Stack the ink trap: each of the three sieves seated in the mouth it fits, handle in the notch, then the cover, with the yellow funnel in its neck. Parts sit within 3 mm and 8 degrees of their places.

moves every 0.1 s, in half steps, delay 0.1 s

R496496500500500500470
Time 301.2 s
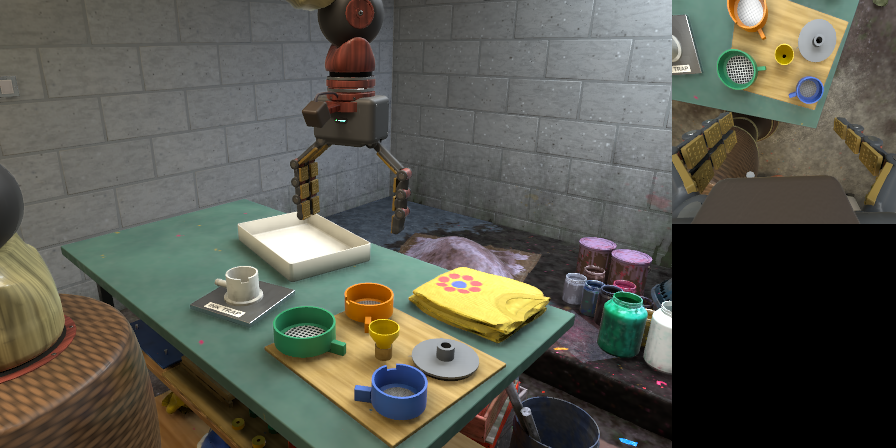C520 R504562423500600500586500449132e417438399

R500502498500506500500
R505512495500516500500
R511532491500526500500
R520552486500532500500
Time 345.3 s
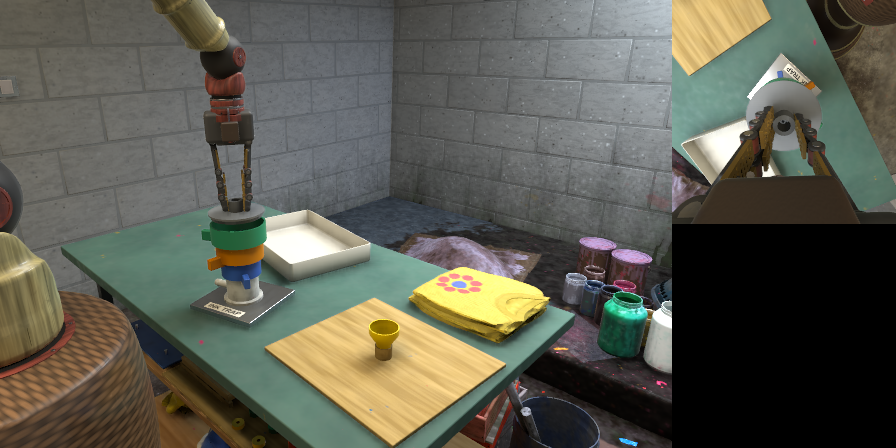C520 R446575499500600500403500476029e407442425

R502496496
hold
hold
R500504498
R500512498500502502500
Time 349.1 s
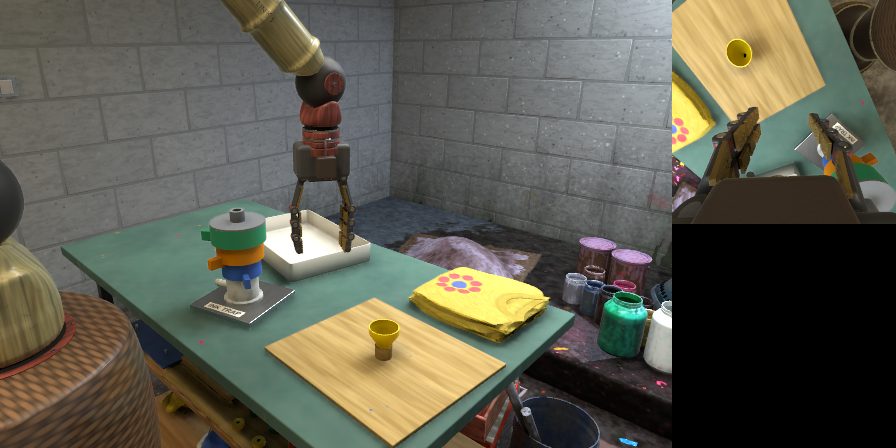C520 R494586464498600500403499477072e429448419

R583550434
R576554439
R569558446
R551554460
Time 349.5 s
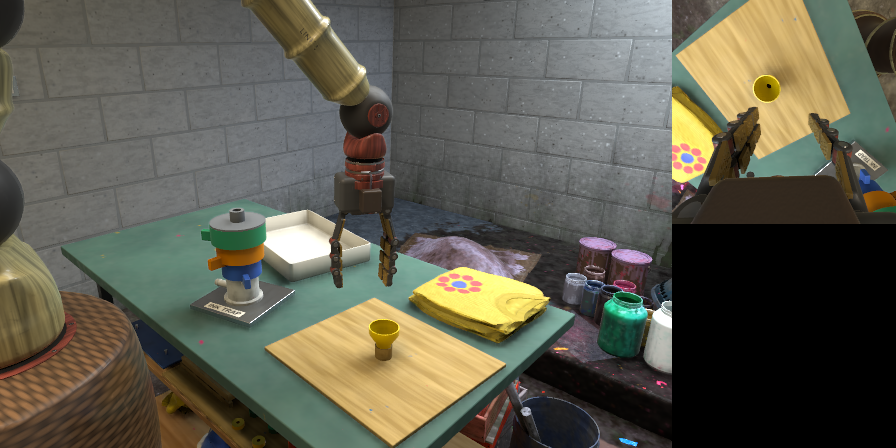C520 R511597451498600500403498477072e443455417

R527542477
R509526491
hold
R498500498
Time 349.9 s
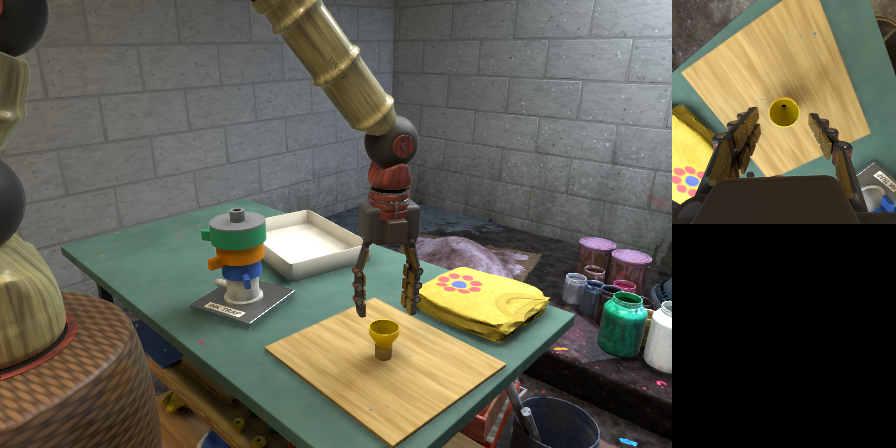C520 R519606445499600500403499477072e451461417

R498498500500500498500
hold
hold
R498506500
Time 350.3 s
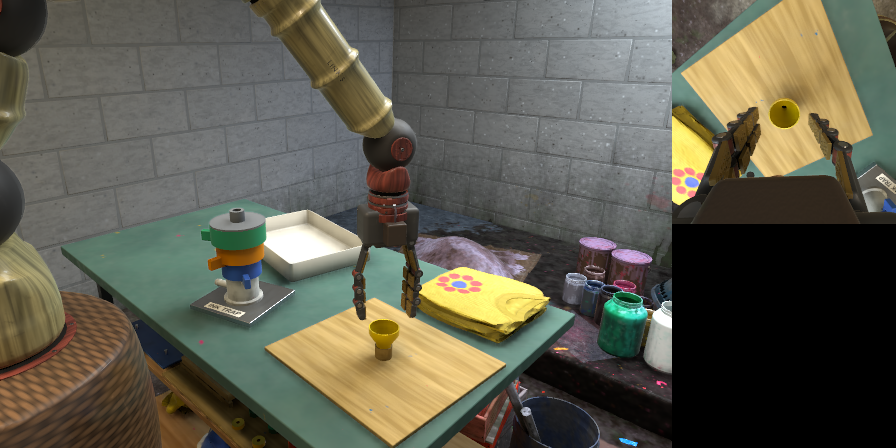C520 R519607445500600500403500477072e451461417

R498520498
R498538498
R498546500
R498540500
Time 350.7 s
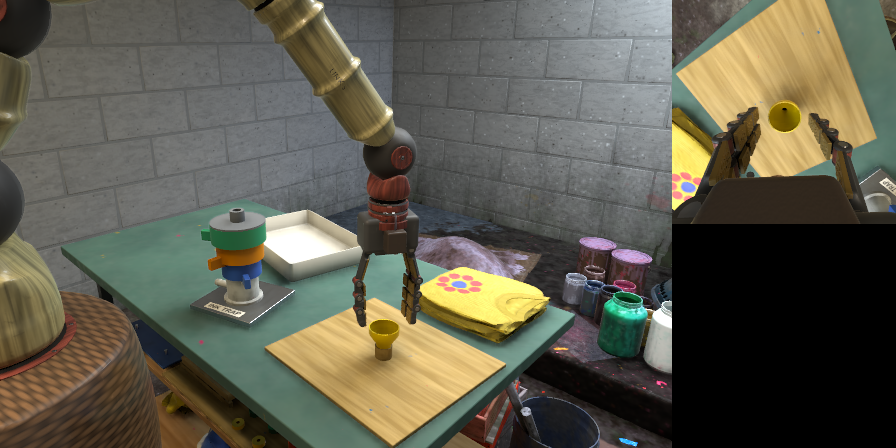C520 R519611445500600500403500477072e454464418

R496524500
R496510500
hold
hold
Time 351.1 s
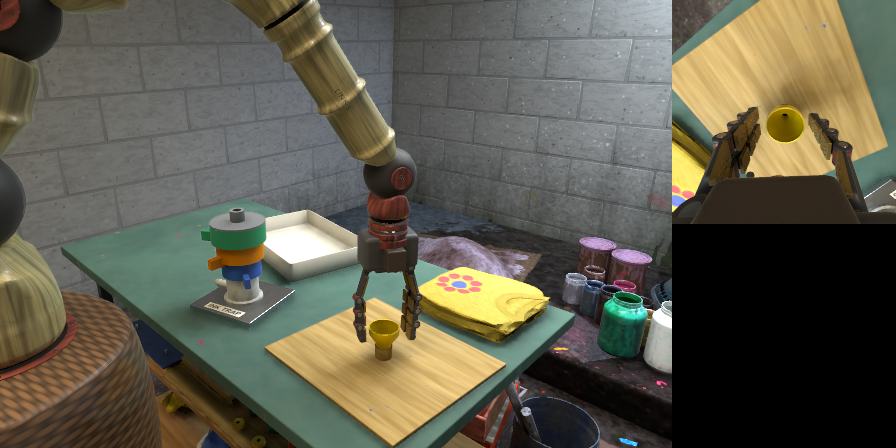C520 R519618445500600500403500477072e457467419

R498496500500500500476
hold
hold
hold
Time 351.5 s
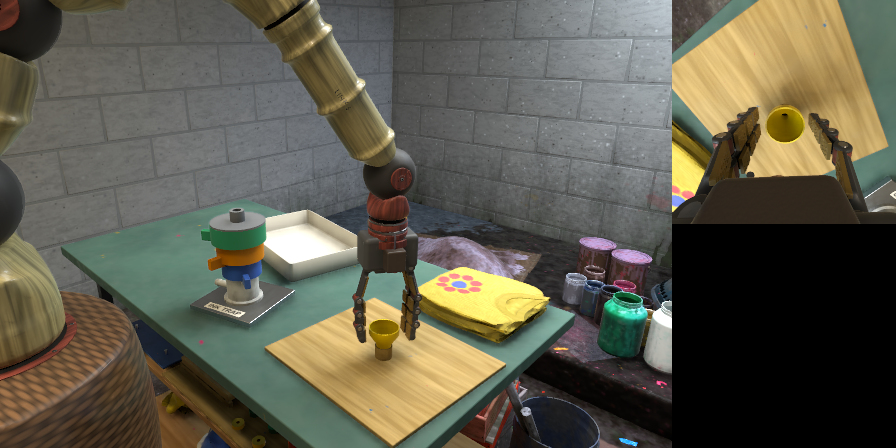C520 R519618445500600500403500477072e457468419

R496496498
hold
hold
R498496500
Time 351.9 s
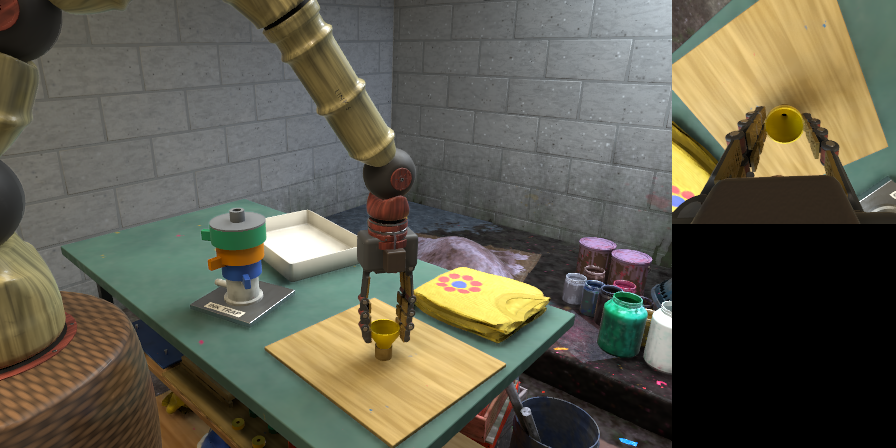C520 R518618445500600500403500477050e457467419

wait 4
R494496499
R494496501
hold
hold
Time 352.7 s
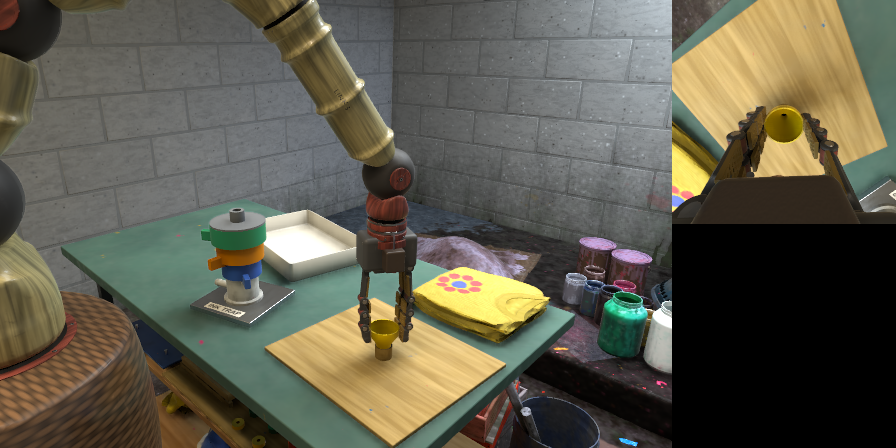C520 R518618445500600500403500477050e456467419

hold
R498482500
R496468500
R496454500
R490448503
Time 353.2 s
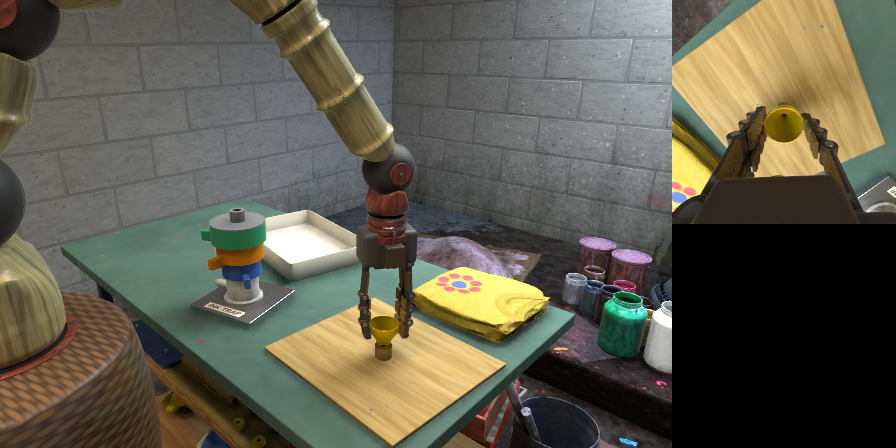C520 R518615446500600500403500477050e455466419

R474434517
R454424533
R438422545
R427428552500500500500
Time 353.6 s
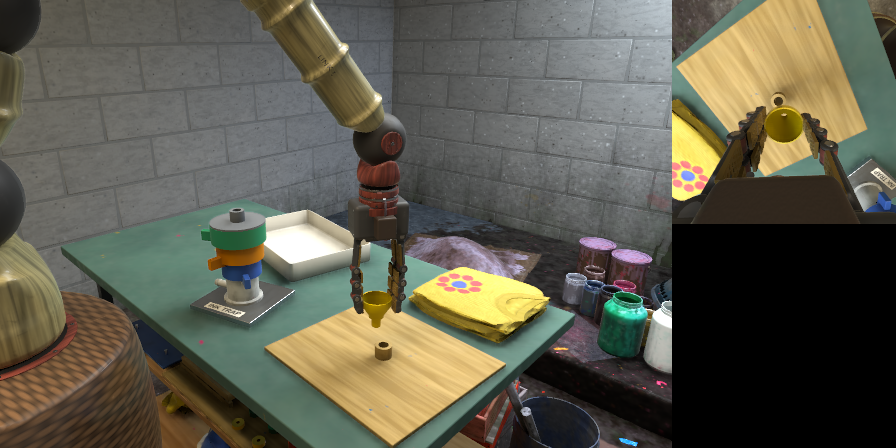C520 R514603449500600500403500477050e446458418

R421434555
R421436557
R420440559
R418440559
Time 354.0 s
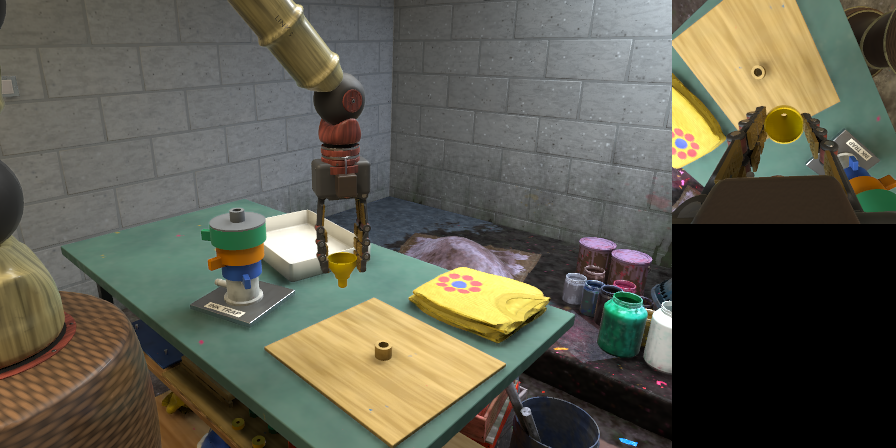C520 R498589460501600500403501477050e432449418

R418440560
R418440560
R418442559
R418442559
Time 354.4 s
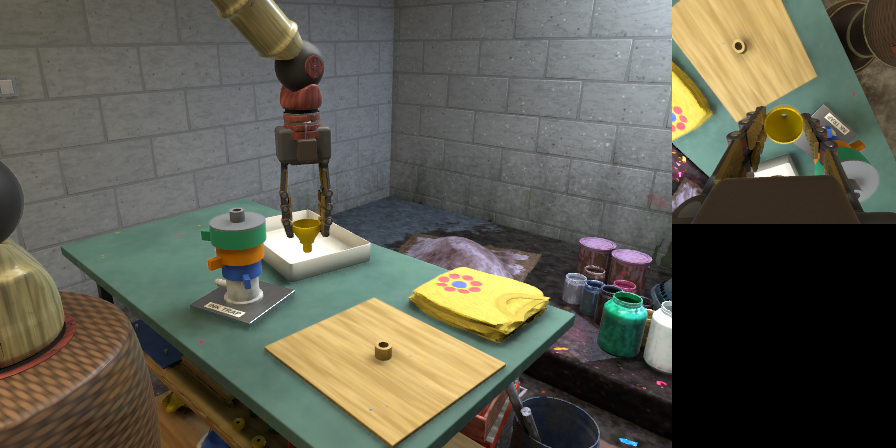C520 R482577473501600500403501477050e419443418

R418442559
R418442559
R416446560
R418452562
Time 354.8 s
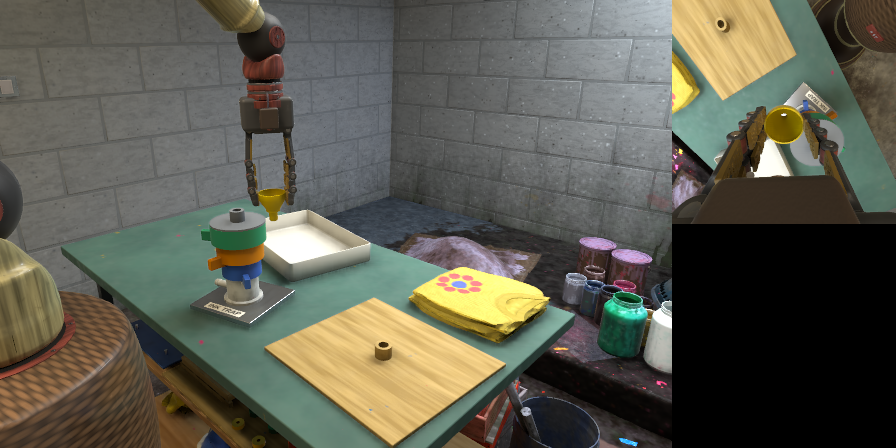C520 R465566485501600500403501477050e409440416

R420472559
R429490552
R453512535
R478522515
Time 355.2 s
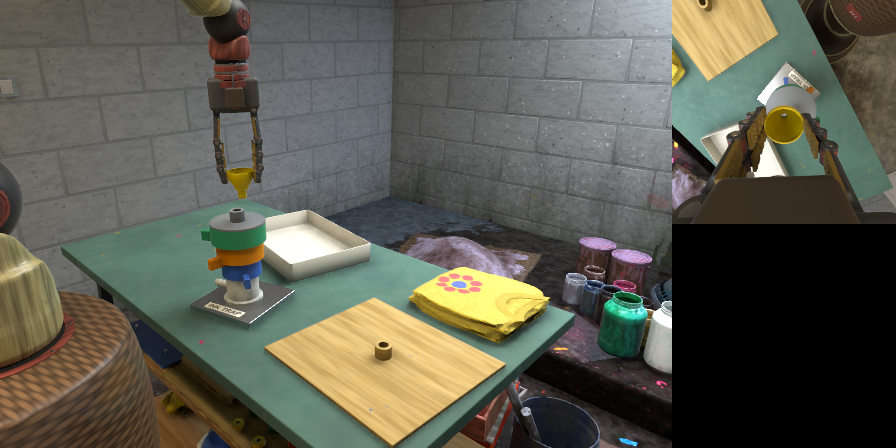C520 R449560497501600500403501477050e404438418

R496518501
hold
R500498496
hold
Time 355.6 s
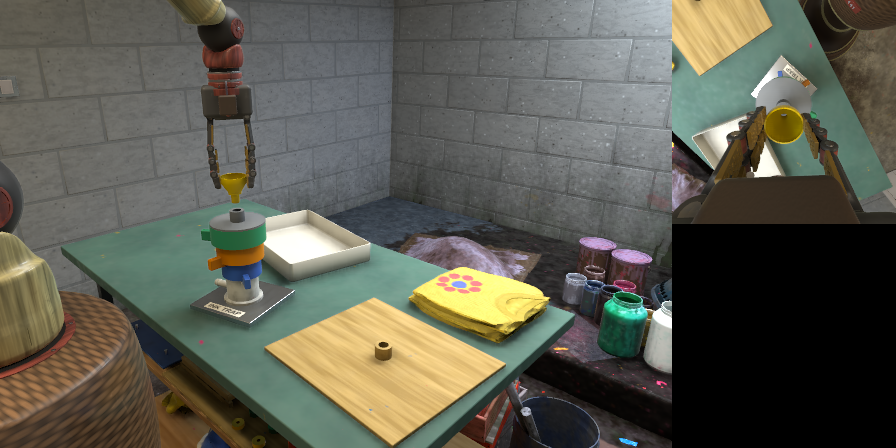C520 R446564500500600500403500477050e404439420

hold
hold
R502498496
R504498497
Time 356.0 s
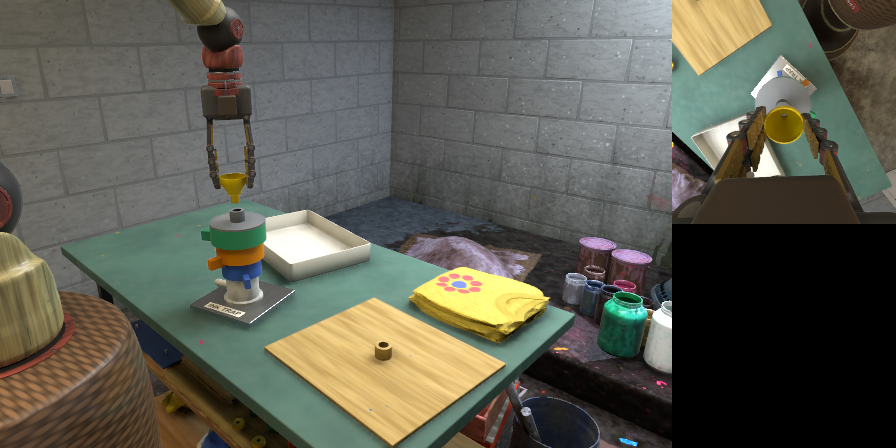C520 R446564500500600500403500477050e404439420

hold
hold
hold
R500504496
R502512496
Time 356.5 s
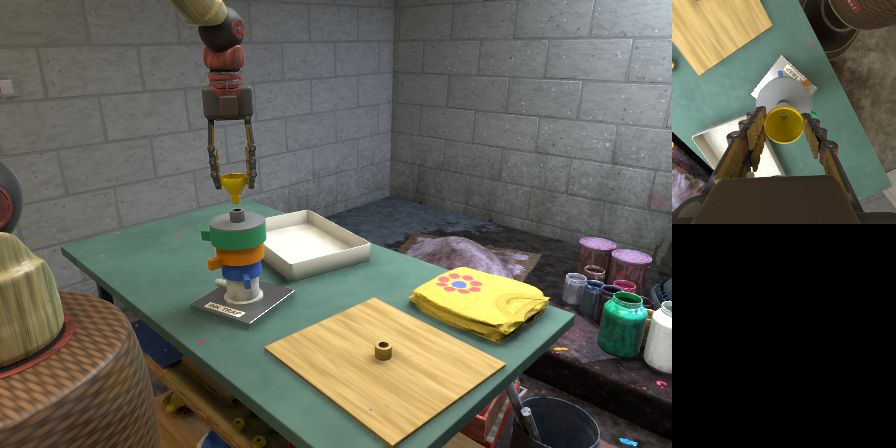C520 R447564500500600500403500477050e404439420

R502520496
R500520498
R498520498
R500518498
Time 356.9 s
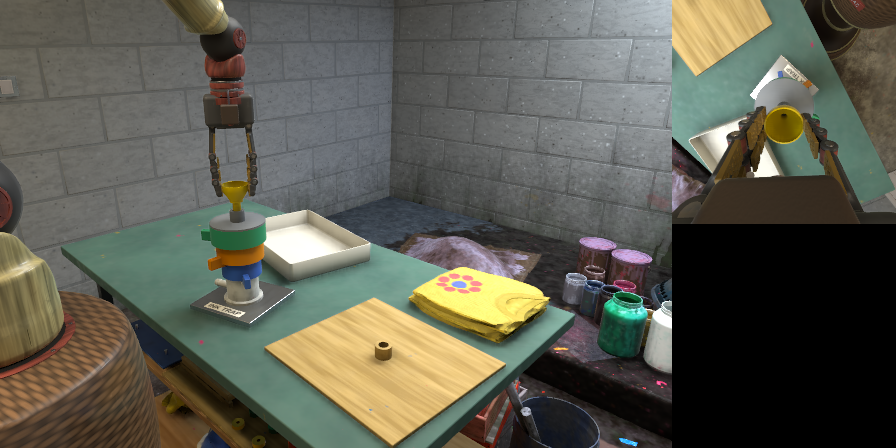C520 R447568500500600500403500477050e405440422

R500518496
R500514496
R500508496
R502502498
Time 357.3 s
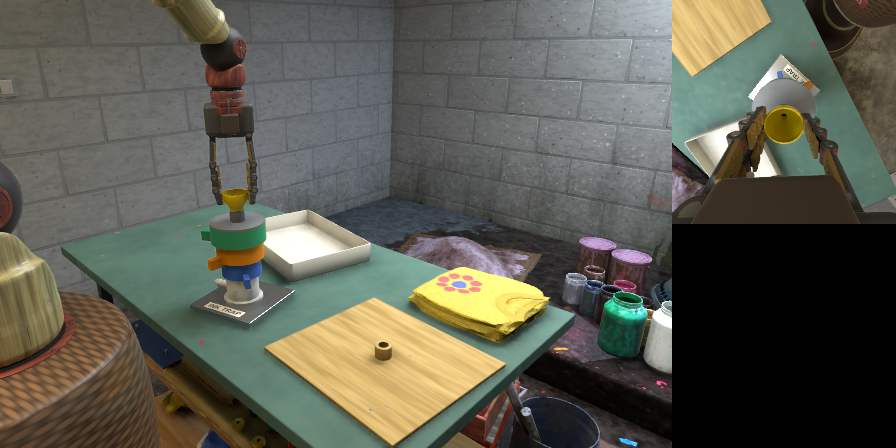C520 R447572499500600500403500477050e406442424

hold
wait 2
R500500496500500500520
hold
hold
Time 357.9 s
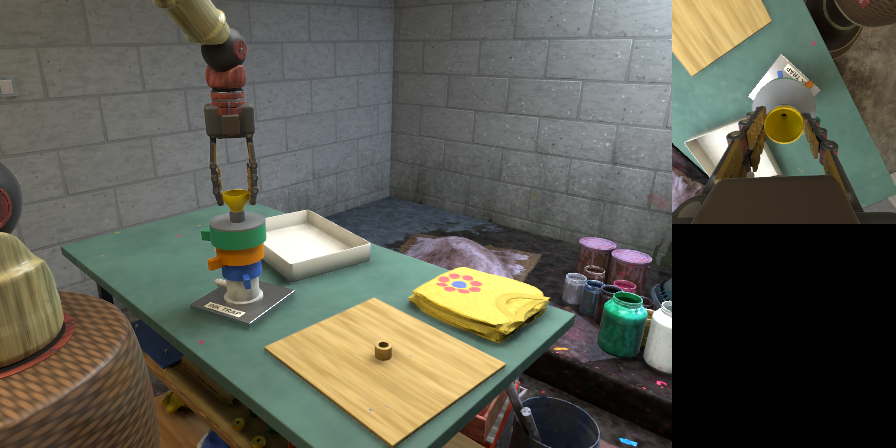C520 R447572500500600500403500477050e406442424

hold
hold
hold
hold
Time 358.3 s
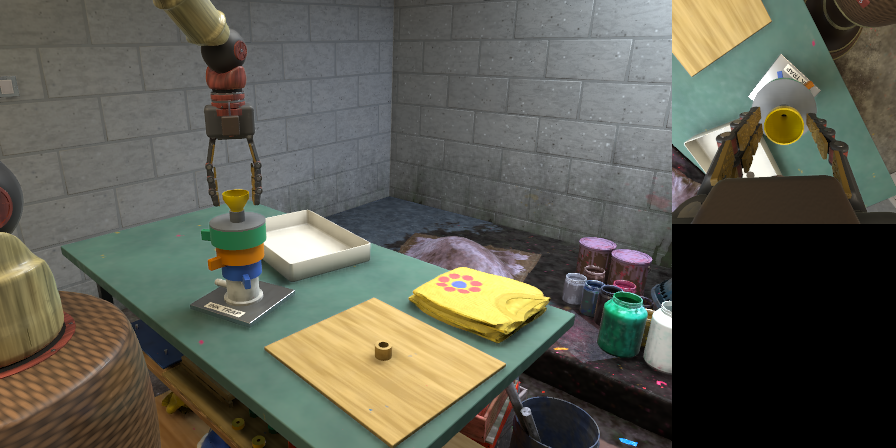C520 R447573499500600500403500477070e406442424

hold
R500490498
R500478498
R500458496
R499438492
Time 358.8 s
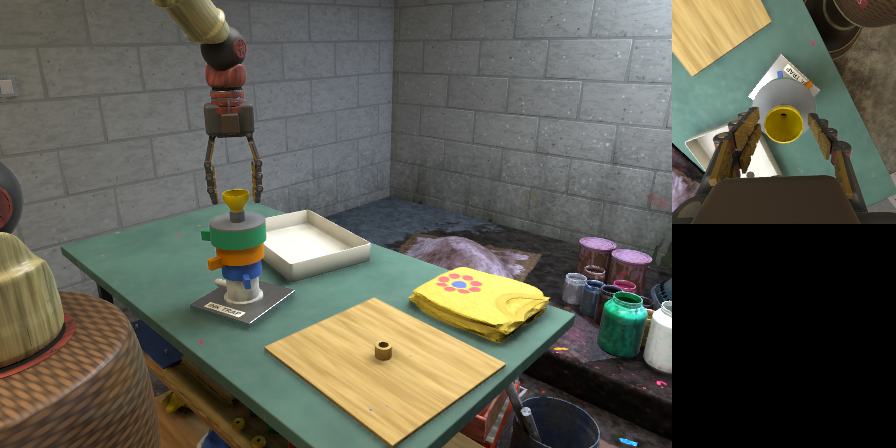C520 R447571500500600500403500477070e406441423

R491426479
R478426453
R468438436
R466454431
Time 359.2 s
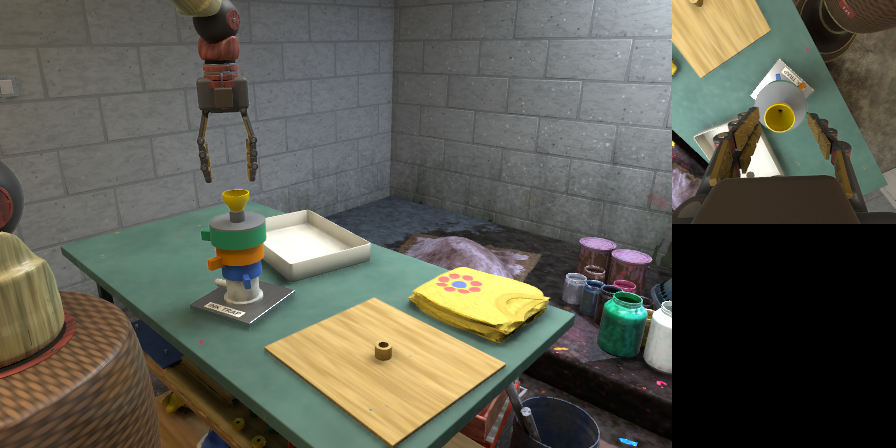C520 R444558495500600500403500477070e401437414

R471474442
R481486459
R489492476
hold
